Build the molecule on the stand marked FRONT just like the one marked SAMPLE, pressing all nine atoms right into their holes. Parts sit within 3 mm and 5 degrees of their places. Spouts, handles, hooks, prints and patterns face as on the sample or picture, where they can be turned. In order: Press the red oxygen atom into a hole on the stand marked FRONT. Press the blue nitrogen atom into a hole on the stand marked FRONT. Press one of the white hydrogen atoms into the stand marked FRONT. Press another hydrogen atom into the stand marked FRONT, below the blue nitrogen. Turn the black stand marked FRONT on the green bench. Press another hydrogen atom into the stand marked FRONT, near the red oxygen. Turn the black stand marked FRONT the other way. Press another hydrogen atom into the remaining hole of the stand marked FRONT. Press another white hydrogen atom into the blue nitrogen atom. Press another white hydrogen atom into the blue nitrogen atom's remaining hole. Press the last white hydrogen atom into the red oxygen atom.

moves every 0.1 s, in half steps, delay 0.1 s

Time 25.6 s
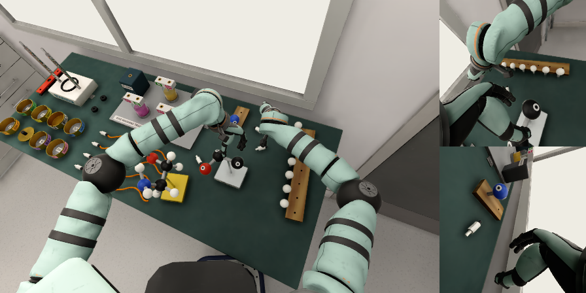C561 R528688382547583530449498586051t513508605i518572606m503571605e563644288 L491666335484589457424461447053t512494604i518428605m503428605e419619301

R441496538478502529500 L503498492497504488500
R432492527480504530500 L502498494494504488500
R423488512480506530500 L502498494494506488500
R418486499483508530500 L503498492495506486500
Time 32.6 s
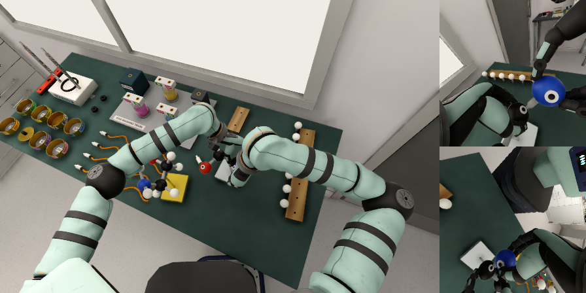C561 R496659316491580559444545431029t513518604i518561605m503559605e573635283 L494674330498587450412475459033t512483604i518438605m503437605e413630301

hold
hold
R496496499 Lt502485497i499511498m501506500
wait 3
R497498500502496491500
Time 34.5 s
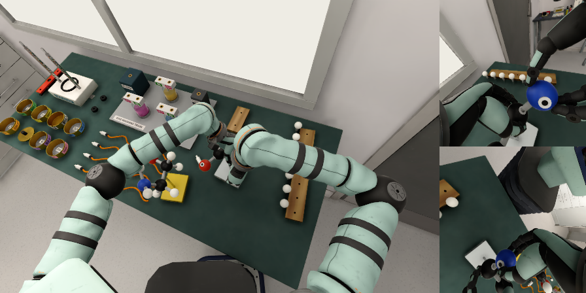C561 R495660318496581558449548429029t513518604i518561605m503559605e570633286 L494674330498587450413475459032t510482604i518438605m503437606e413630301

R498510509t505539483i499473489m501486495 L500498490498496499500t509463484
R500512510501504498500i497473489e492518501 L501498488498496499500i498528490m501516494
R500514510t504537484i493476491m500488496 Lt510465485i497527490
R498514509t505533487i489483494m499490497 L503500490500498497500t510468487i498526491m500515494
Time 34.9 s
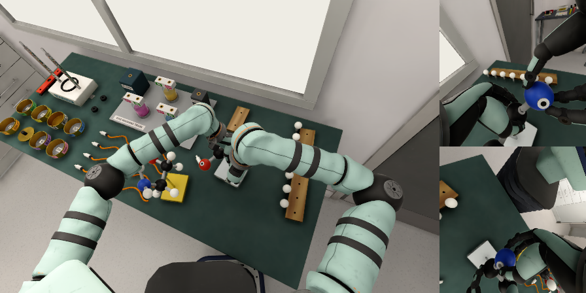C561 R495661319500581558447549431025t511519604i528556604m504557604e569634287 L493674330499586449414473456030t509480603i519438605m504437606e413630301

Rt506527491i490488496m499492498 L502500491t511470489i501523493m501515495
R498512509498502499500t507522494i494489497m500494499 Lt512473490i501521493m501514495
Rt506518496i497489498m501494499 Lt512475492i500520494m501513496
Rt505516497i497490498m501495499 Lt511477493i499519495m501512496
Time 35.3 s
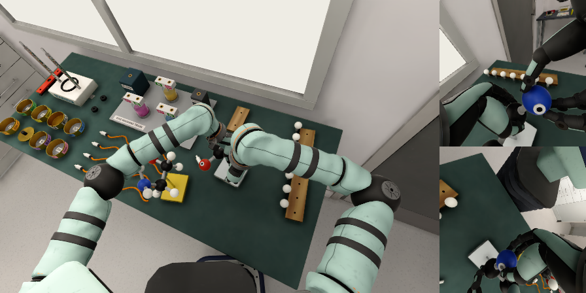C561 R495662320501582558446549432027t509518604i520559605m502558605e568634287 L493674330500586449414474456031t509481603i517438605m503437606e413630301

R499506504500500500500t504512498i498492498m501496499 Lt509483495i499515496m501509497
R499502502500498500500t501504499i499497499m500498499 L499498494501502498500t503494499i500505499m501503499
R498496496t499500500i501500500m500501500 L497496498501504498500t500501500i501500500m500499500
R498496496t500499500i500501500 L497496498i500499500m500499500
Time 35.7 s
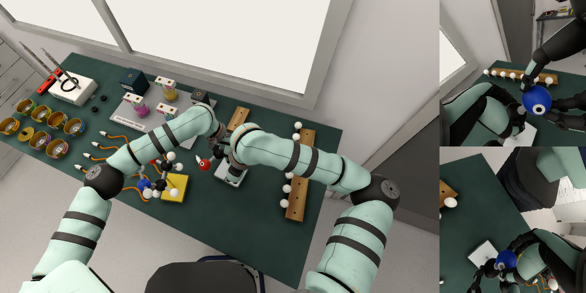C561 R494662320501582558447549431029t509518604i520560605m502559605e568634287 L493674330500586449414474456032t509481603i517437605m503436606e413630301

R498494496500500503500t500499500i500502500m500502500 L497494498t500502500i500499500m500498500
R498490493t500498500i500503500m500503500 L496490499500500500500t500502500i499498500m500498500
R498484489500500500500t501494500i500506500m500506500 L498482503t500507500i500495500m500495499
R502470481500502500500t503490500i499511500m501511500 L498464513502498497500t502511501i500489500m501491499
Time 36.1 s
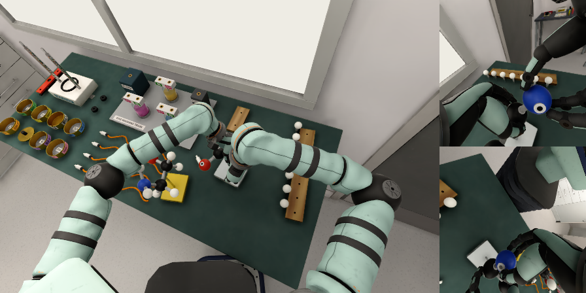C561 R494661319500582558446549431033t508516604i520562605m502561605e569634287 L493674330499586449413474458037t509483603i518434605m503433606e413630301

R507460478500508503500i498508500m501509500 L494446518508496493500t503509501i500492500m501493499
R525462494498516509500t503495500 L490426510511490486500i500497500m501498500
R548470513496524512500 L488414499516486479500t502502500i500502500
R558478526496528512500i499500500 L489412492519486474500
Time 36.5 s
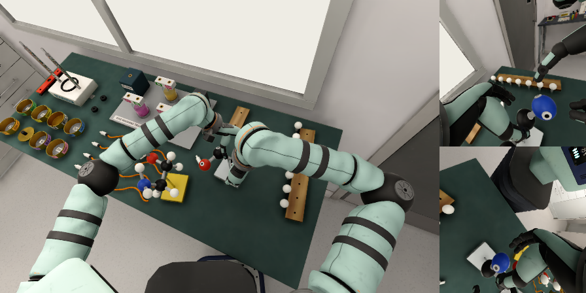C561 R499654317501582557438545436051t511507604i519571605m503571605e575628282 L492661334509589455414483451054t512493604i517426605m504426605e405624302

R562484531498528513500t501501500 L490416487519486474500t501500500
R562488534498528513500e530510463 L488424486519486474500
R561492536498530513500 L486434485520486473500
R556496535499530512500 L488444483519484472500
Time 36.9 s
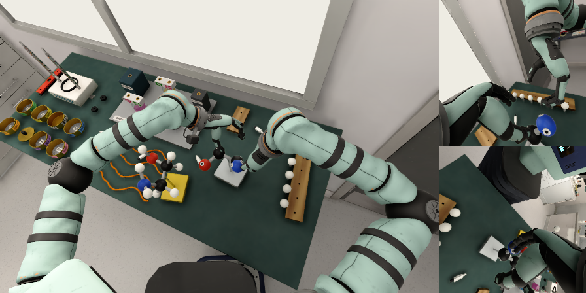C561 R511651323504584554423538448051t512507604i518571605m503571605e581629275 L491645332527591469418505443053t512493604i517428605m504427606e395621302

R552498534497530510500 L489454482518482473500
R549502534496530512500 L491462478518482476500
R549508534496530512500 L491472476518482476500
R546512535497530510500 L490482470518480476500
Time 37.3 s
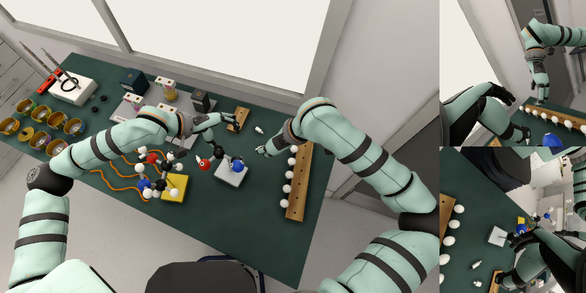C561 R524652331508586551410528466051t512508604i518571605m503571605e586630269 L490635329548587487430529435053t512493604i517428605m504428606e383621299

R542516534497530510500 L491490466518480479500
R538520533496530512500 L489498464517478480500
R535524534494532511500 L490506463517476480500
R532528534494532511500 L487516460516472482500
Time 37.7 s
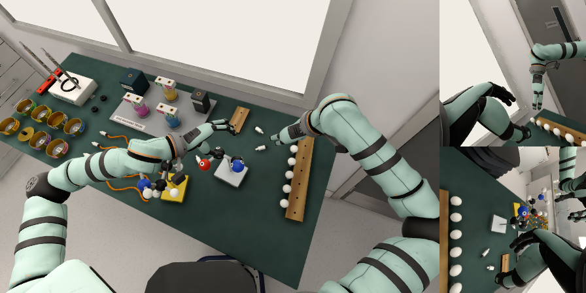C561 R534656339511589545403518487051t512508604i518571605m503571605e587632266 L488633323562578507447549431053t513493604i517428605m504428606e378630296

R530532533494530511500 L486524459516472482500
R526536532494530511500 L483534462516472482500
R522540531494530508500 L484544468516472482500e516608449
R516544529494530508500 L487556478517472480500e514606438
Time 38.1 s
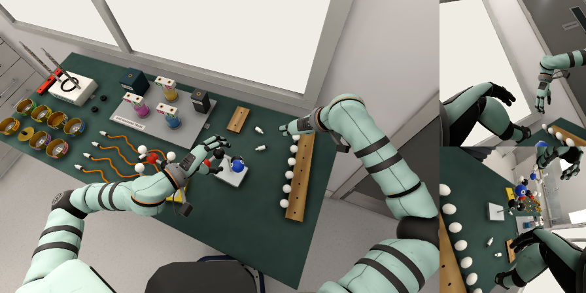C561 R541664347512592538401509510051t512508604i518571605m503571605e586637266 L486638316568567530470563429053t513493604i518428605m504428606e380652290

R514546528494530508500 L490568490518474479500e511602426
R510548527494528508500 L495576504520478477500e509590419
R508548526494526508500 L501582516522480477500e510576420
R505548524494522508500 L505584524521484478500e519562429
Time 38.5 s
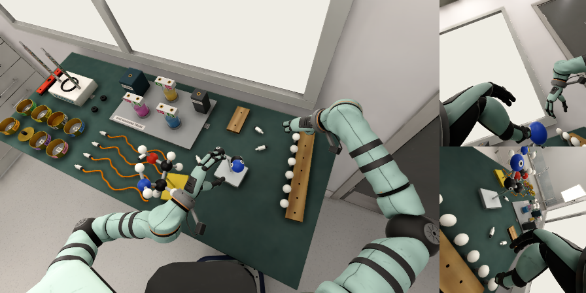C561 R545675354514595529405504531051t512508604i518571605m503571605e583642268 L484652315570550551495575434053t513493604i518428605m504428606e382674274

R503548522495520506500 L508578526521486478500e527550440
R504542518496518505500 L508566526519490482500
R502536514498514503500 L507550520514492485500
R500530510498510503500 L505530514510494490500
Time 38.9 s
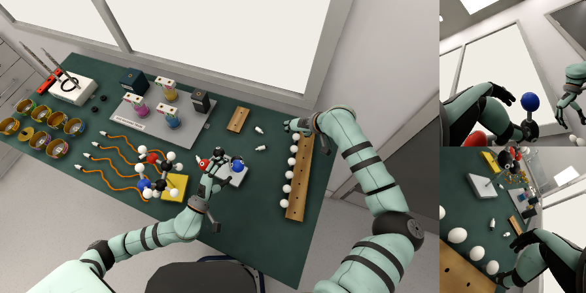C561 R547686359512597523411501545051t512508604i518571605m503571605e580648270 L486669321570530564514583446053t513493604i518428605m504428606e387686261

R501522506499506502500 L504512508508496493500
R499514502500504500500 L502502504
R498506499
hold
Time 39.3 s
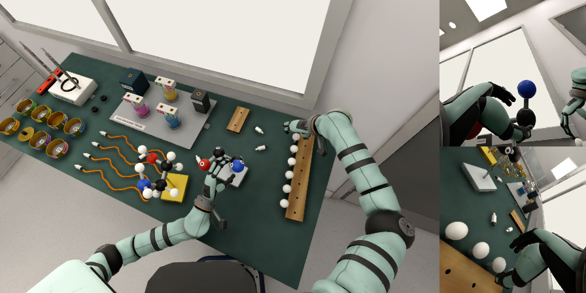C561 R547692361512597521414500550051t512508604i518571605m503571605e578650271 L487674324570523568520585451053t513493604i518428605m504428606e391687259

hold
R498496499
hold
R498498499t500504500i500497500m501497500 L500498500t500497500i500502500m500503500
R502510501t500506500i500495500m501495500 L508502509500498500500t500495500i500504500m500505500
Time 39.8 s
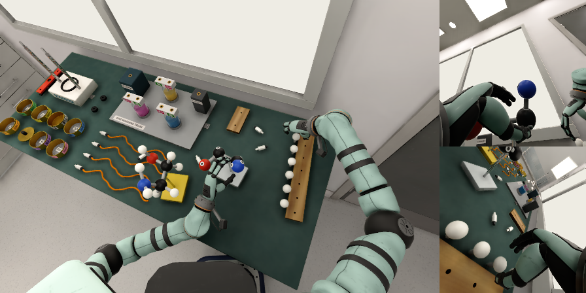C561 R547693361512597521414500551051t512508604i518571605m503571605e577651271 L487674324570523568520585451053t513493604i518428605m504428606e391687259

R504522505i500495500 L516504519t500495500i500504500
R504522505t500505500i500495500m500495500 L517504520t500495500i500505500m500505500
R502516504t500504500i500495500m500495500 L515502514t500496500i500505500m500506500
R500506500t500504500i500495500 L506500505500498500500t500496500i500505500m500506500
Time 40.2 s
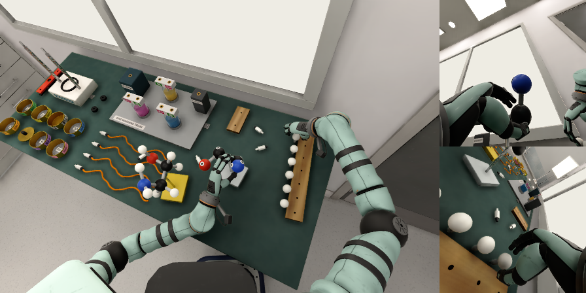C561 R548698362512597521414500551038t513514604i518564605m504565605e575653272 L491675328569523568520585451041t513487604i517434605m504434606e396687261

R497498498t500504500i500495500m500496500 Lt500496500i500505500m500506500
Ri500495500m500496500 Lt500496500i500505500m500506500
Rt500503500i500495500m500496500 Lt500498500i500502500m500502499
Rt500503500i500495500m500496500 Lt501491499i500506499m500503498
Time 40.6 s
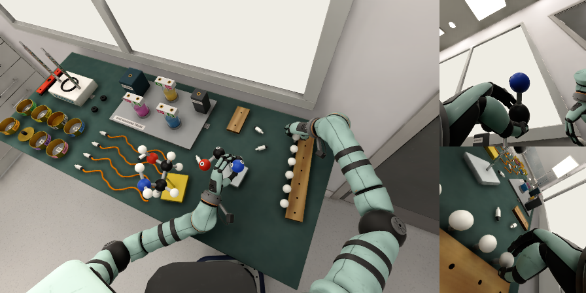C561 R548698362512597521414500550030t513518604i518559605m504561605e575653272 L491675328569523569521585451036t513486605i517437606m504438606e397687261

Rt500504500i500495500m500496500 Lt501485497i500509498m500505498
Ri500495500m500496500 Lt501484497i500510498m500506498
Rt500499500i500499500m500496500 Lt502483496i500512497m500508498
Rm500496500
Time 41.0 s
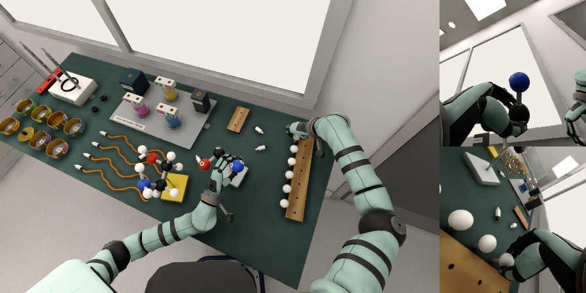C561 R548698362512597521414500550023t513520604i518555606m504556605e575653272 L492675328569523569521585451033t511484604i518438605m504438605e397687261

Rm500496500 Lt504484497
Rm500496500
Rm500496500
Rt500501500i500499500m499500500
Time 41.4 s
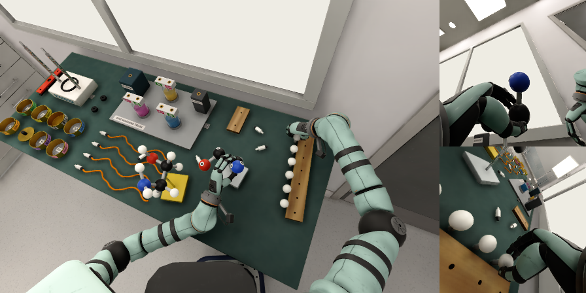C561 R548698362512597521414500550023t513518604i518555605m504552605e575653272 L491675328569523569521585451033t512484604i518439605m504439605e397687261

R498490499t500506499i500496499m500500499
R497478498t501509499i500495499m500499499
R490460500499502502500
R480450503498508503500t501508499i500495499m500497499
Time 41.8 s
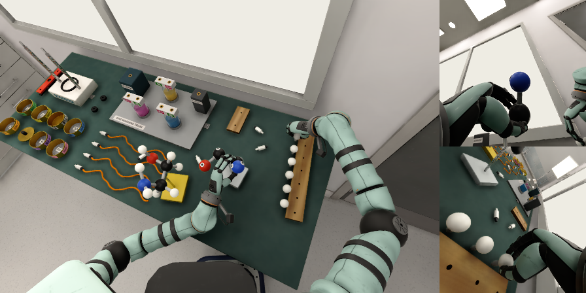C561 R547694362512597521414500551020t513521604i518553605m504552605e576651272 L492675328569523569521585451033t512484604i518439605m504440605e397687261

R454462508499520504500t501509498i499494498m500496499
R428480513502532504500t501510498i499493498
R418494516504536505500t501512497i499491497m500494498
R416498519502536507500t501513497i500491497
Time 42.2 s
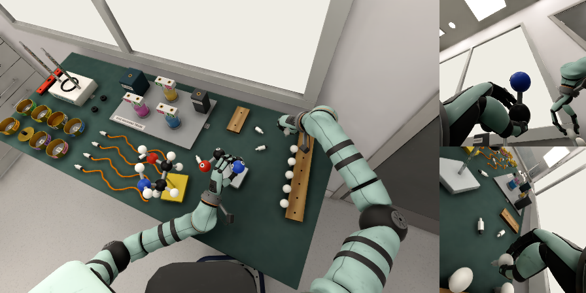C561 R534689365513597518427497568018t513521604i517553605m503551605e574650275 L492675328569523569521585451033t513485604i518439605m504440605e397687261

R414500521498536509500t501515496i500490497m500494498
R418498523493536510500t501516496i500490497m501494498
R425496523488532513500t501517496i499490497m501493498
R432494524484528515500
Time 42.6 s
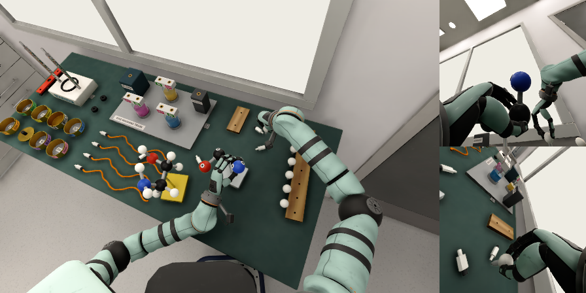C561 R519690370510599512445496583018t513521604i518552605m503551605e566652282 L492675328569523569521585451032t513485605i518439605m504440605e397687261

R442492524478524519500m500493497
R452490521476520522500 Lt503483496i498510498m500504499
R462488517476514525500
R472486511476510525500
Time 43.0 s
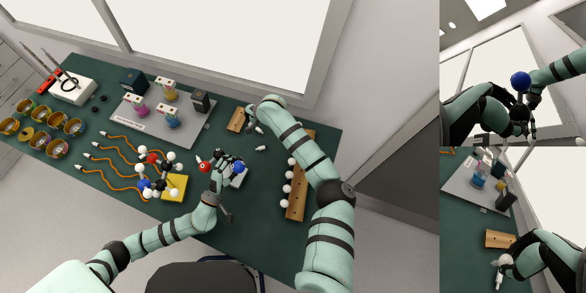C561 R506689375493599492460505592017t513522605i518552605m503551606e551650292 L492675328569523569521585451032t513484604i518439605m503440605e397687261

R479486504475506526500
R486486499477502528500
R492488494478500529500
R497486488477500530500
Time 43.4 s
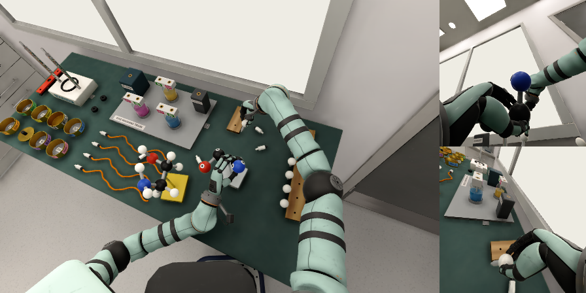C561 R502686375472593474461513591017t513522605i518552605m503551606e545647296 L492675328569523569521585452032t513484604i517438605m503440605e397687261

R500486480479498532500
R504486475482496531500
R507488470482494531500
R509486464483492532500
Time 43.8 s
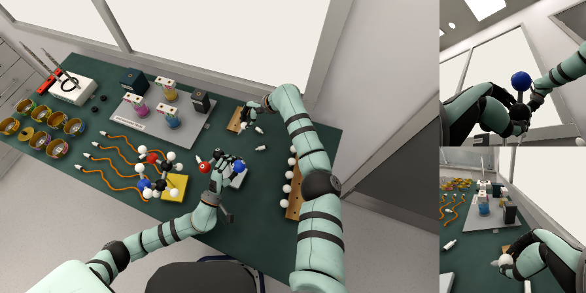C561 R502684371455580462456517588017t513522605i518552605m503551606e545647296 L492675328569523569521585452032t514484604i517438605m503440605e397687261

R513484460485492534500
R515486456482492534500
R516484455483490532500 Lt501483496
R519484452485490534500
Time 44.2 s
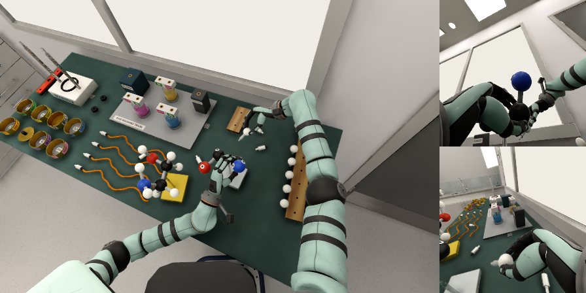C561 R505681362439561450446515583017t513522605i518552605m503551606e548651293 L492675328569523569521585452032t514484604i517438605m503440605e397687261

R520484450485490534500
R519484449485488534500
R514486448484488531500
R507486450487490528500t500516495
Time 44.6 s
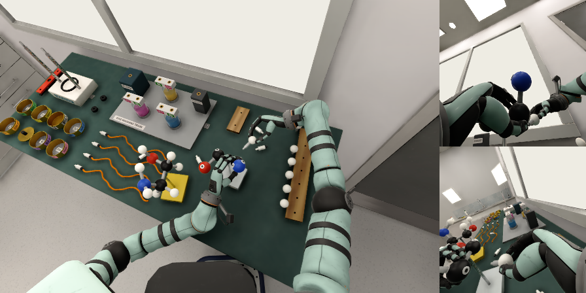C561 R509677351431538439437509577017t513522605i518552605m503551606e552656288 L491675328569523569521585452032t513484604i517438605m503440605e397687261

R497490460490494520500
R489494472493498510500
R488496483496498505500
R490498490
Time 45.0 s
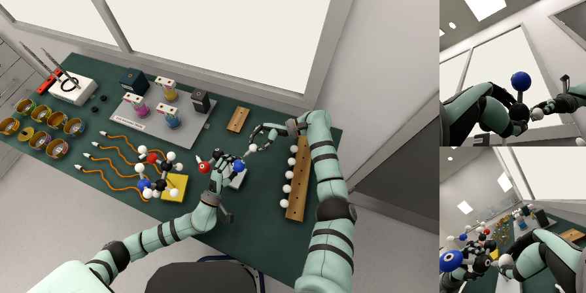C561 R508675343429526434433506574017t512521604i518552605m503551606e555662283 L491675328569523569521585451032t513483604i517438605m503439605e397687261

hold
hold
hold
R496498502492498507500e480498513
R495500504489494512500
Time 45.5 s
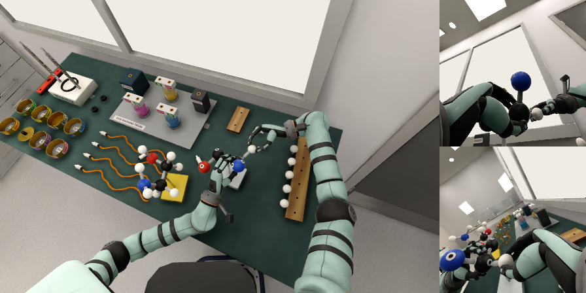C561 R508675343429525434433505574017t512521604i518552605m503551606e555663282 L491675328569523569521585451032t513483604i517438605m503439605e397687261

R493500500491494508500e471498516
R491498496
R492498491500500500500 Lt501484497i500512498
R493496490e493512492
